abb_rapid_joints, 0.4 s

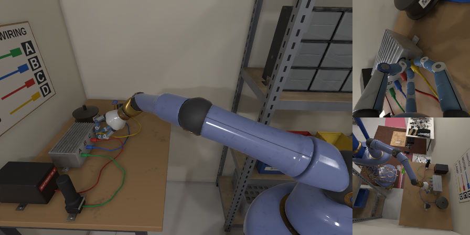R joints 19 77 -47 49 106 51 94, 761 -372 50, 78 1 -63, -63 1 -78, 11, tips 0 -9 144, 14 7 147, -14 7 146. Torso joints 485. Base. Camera 414 253 552, 1 -83 -55, -100 -3 2
MoveAbsJ [19.1,77.0,-46.8,49.3,105.9,50.8,94.3], vmax, fine, tool0;
g_MoveTo 10.6;
Set_thumb [0.0,-8.5,143.7];
Set_index [14.4,6.8,146.6];
Set_middle [-13.9,6.5,146.3];
Set_torso [485.3];
Set_base [0.0,0.0,0.0];

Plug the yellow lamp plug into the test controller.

MoveAbsJ [19.7,75.9,-40.8,59.1,123.9,52.6,72.6], vmax, fine, tool0;
g_MoveTo 18.8;
Set_thumb [0.0,-13.3,143.7];
Set_index [18.5,9.3,146.4];
Set_middle [-17.8,9.0,146.0];
Set_base [0.1,0.0,0.0];
